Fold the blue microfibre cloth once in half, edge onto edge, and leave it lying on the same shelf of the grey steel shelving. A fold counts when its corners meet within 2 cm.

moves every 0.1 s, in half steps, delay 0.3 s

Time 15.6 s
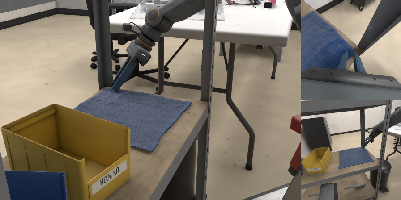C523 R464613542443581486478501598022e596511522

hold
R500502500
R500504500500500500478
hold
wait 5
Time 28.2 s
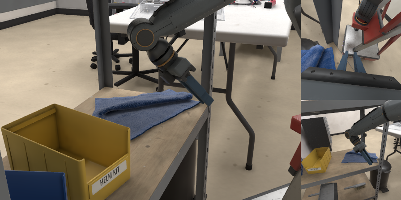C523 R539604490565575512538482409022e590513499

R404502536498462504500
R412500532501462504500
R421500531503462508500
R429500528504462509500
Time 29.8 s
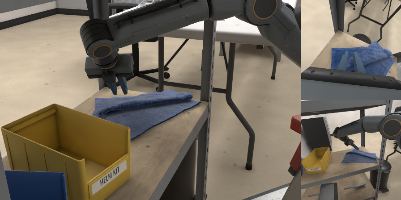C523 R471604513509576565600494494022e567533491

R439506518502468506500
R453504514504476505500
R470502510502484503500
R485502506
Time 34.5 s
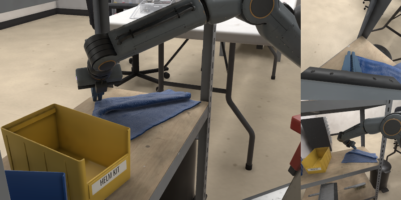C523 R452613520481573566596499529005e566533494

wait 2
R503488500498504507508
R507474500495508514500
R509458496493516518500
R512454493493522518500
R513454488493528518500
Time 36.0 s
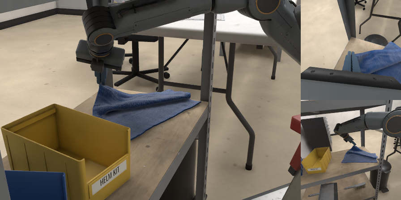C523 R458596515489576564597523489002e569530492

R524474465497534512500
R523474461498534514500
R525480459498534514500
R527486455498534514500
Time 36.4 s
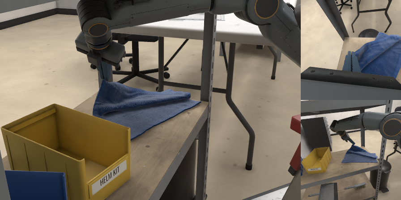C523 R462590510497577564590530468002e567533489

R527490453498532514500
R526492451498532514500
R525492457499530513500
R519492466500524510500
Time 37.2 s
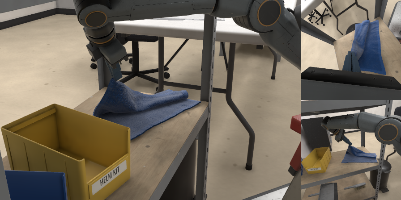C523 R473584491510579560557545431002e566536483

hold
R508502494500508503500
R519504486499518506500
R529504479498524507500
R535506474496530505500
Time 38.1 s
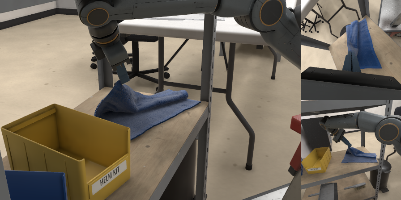C523 R479584486516581556542546421002e567535482

R527526465490532503500
R525524467490530503500
R520522473490524503500
R514516482492518503500
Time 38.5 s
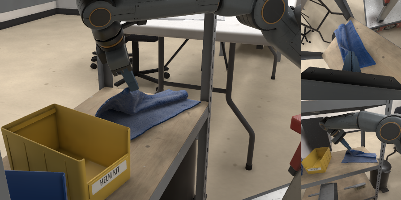C523 R486588480524585547520543412002e568534482

R507508490
hold
hold
hold
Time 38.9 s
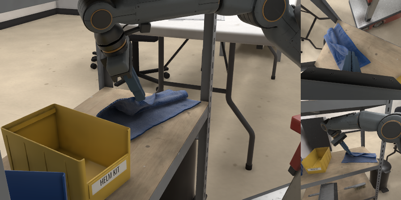C523 R491593473531588536502537407002e569533483

hold
hold
hold
R500500500500502500500
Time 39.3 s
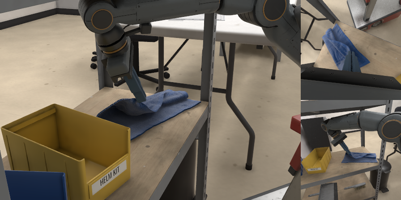C523 R491593473531589534499536407002e569533483

hold
hold
hold
hold
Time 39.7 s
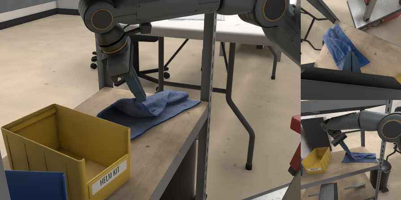C523 R491593473531589535499537407002e569533483

hold
hold
hold
hold
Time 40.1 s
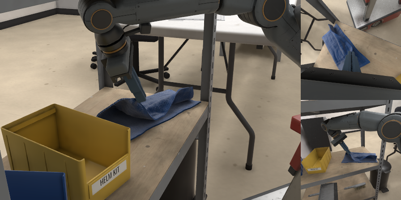C523 R491593473531589534499537407002e569533483

hold
R501508492497508502500
R500516483494516505500
R498524474489524506500
R497528470488528507500
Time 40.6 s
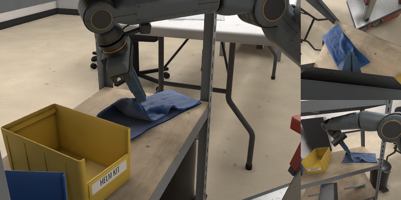C523 R491593473531589534499537407002e569533483

R497532470488530507500
R497532470488528507500
R495530474488524507500
R492526476490520507500
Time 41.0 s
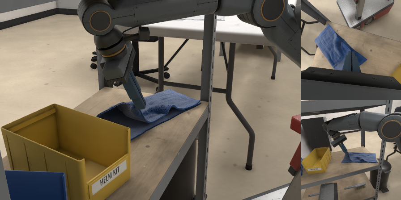C523 R491598468533591524483530406002e568533484

R489528478490520507500
R487530479490518507500
R489528481490516507500
R491524482493514508500
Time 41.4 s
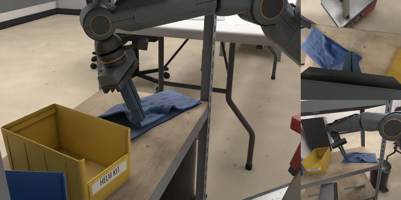C523 R490604462532594511465522409002e568532486

R496516491
R498504497498504501500
hold
hold
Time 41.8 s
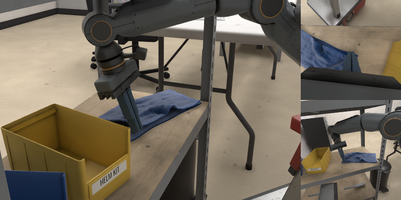C523 R488610458528596501454515413002e569531487

hold
R504502492500500500490
R508502487500500500520
hold
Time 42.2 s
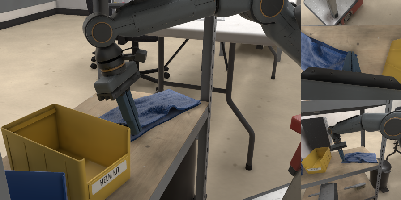C523 R487611458527596500452514413002e569531487

hold
R500500500
hold
hold
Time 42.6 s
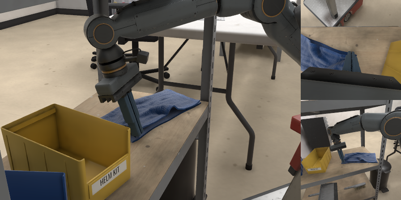C523 R488611456527596500452514413002e569531486

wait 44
R500500497
R494500485
R487498469
R486492463
R488480467500500500538
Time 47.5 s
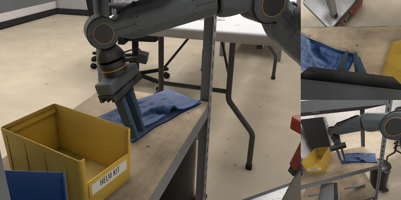C523 R488611456527596500452514413022e569531486

R493468478499502498500
R502460489499506496500
R513460501500516490500
R525466507500524483540
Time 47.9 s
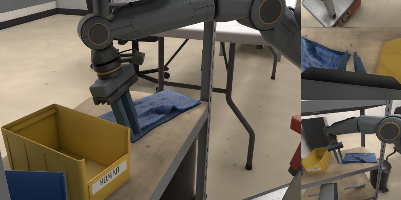C523 R486609449527596500452514413022e566535483

R528470511497528480540
R531470512497530480540
R529470513496530481525
R528472514497528482500
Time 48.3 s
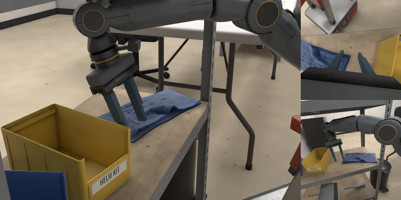C523 R488602449534594497444517419067e565537483

R523478511497520485500
R515484507497514490500
R507492502
hold
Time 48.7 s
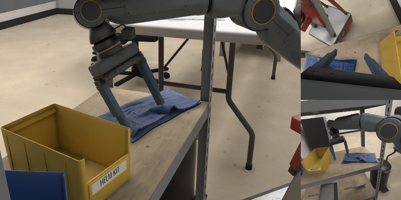C523 R494596451543589488432523430113e565535488

hold
hold
R489512506498498507460
R480524510498496514460
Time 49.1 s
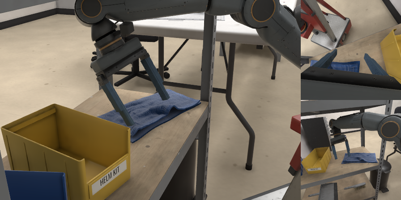C523 R496593452547586483428527436113e565534490

R473532515497494520460
R472534516495492521500
R470534517495494521500
R469534515497494520460
R474530512497494520460
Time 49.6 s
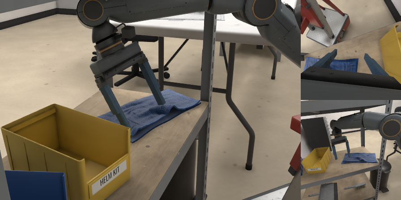C523 R493598454541590483428520433113e567533491

R477524509497494517460
R488512507500496510460
R495506504501500504469
R500500500
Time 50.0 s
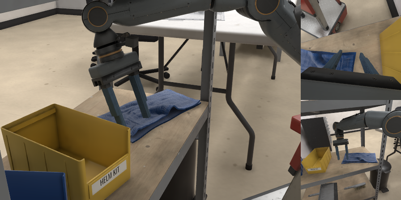C523 R487605457529594481430508429073e569530493

R500500500500500500500
hold
hold
hold
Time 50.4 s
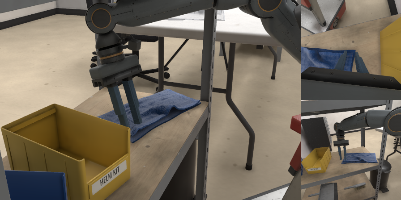C523 R485607458525595481430504429033e570528493

R500502500
R500506503
R498508504
R498510504
R498510504
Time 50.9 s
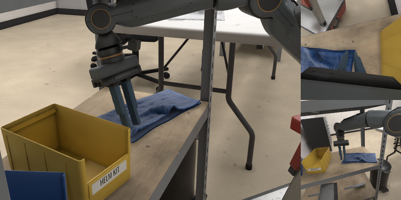C523 R485607458525595481430504428022e570529493

R498510504
R498510504
R500510503
R500508500
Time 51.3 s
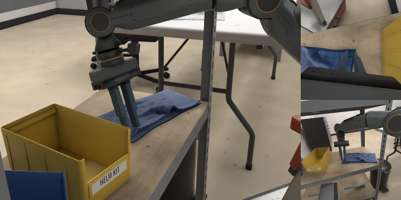C523 R484609459525595481430504428022e569529493

R500506500
R500506500
R500508500
R500508500
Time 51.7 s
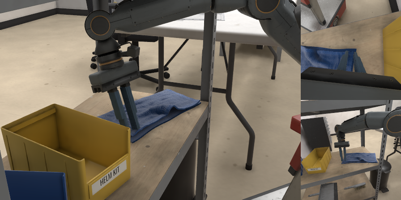C523 R484611459525595481430504428022e569530493

R500508500
R500508500
R500508500
R500508500
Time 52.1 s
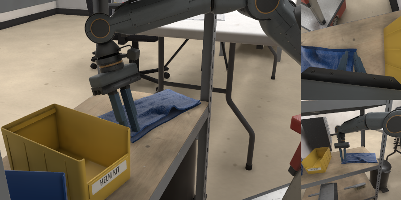C523 R484613459525595481430504428022e569530493

R500500500
hold
hold
hold
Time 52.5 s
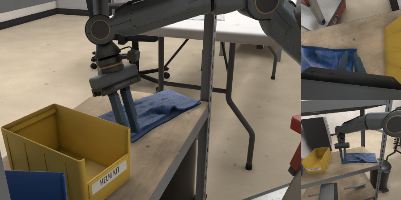C523 R484613459525595481430504428022e569530493

hold
hold
R500500500500500500497
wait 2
R500502500500500500497
hold
R500500500500500500497
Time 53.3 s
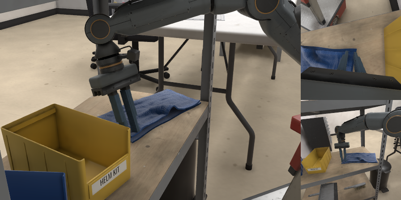C523 R484613459525595481430504428020e569530493

hold
R500500500500500500497
hold
R500502500500500500497
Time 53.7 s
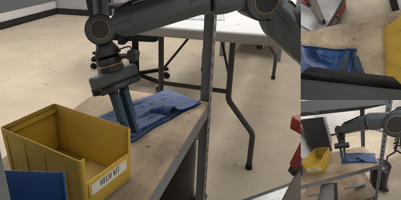C523 R484613459525595481430504428015e569530493

hold
R500502500500500500497
hold
hold
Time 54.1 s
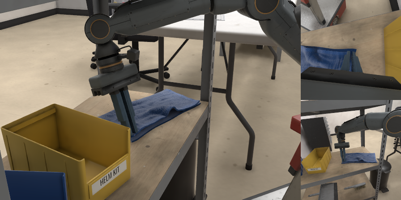C523 R484613459525595481430504428009e569530493

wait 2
R502492499500500500508
R502480496
R501472494
R502472496
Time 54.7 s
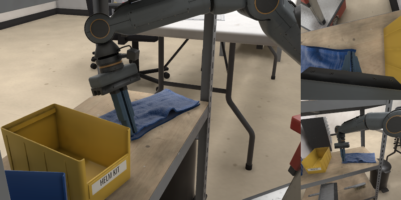C523 R484613459525595481430504428005e569530493

hold
R502494499
hold
hold
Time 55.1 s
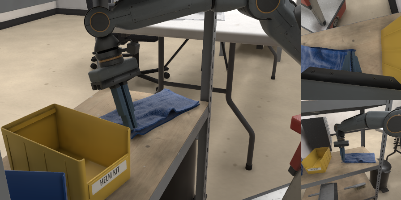C523 R484609458525595481430505428005e569529493

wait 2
R500510500498500504490
R500518500496500505500
R500522500496500505500
R500518500495500504514
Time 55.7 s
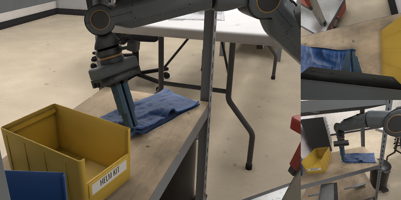C523 R484607458525595481430504428005e569529493

R500512500
hold
hold
hold
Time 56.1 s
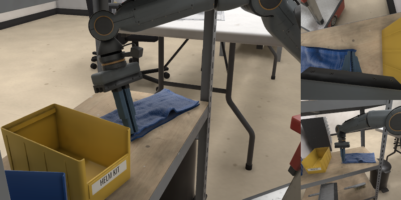C523 R484611458523595479430500428005e571528494

hold
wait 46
R500500500496500505500
R500502500492500509497
R501500502493500508500
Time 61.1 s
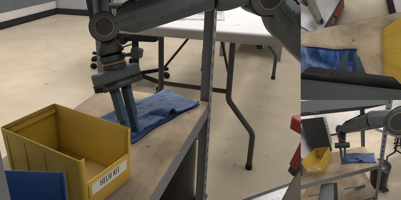C523 R484612458522595478430500428019e571528494

hold
R500500500
hold
R500500500500500500497
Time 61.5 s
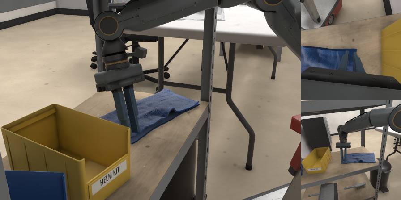C523 R485612458518595474431494428019e574525496

hold
R500500500500500500497
hold
R500500500500500500497
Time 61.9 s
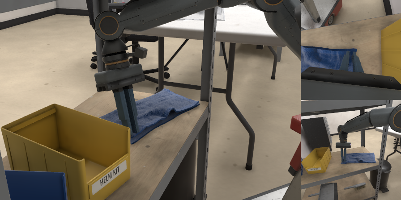C523 R484612458518595474431494428013e574525496

hold
R500500500500500500497
hold
hold
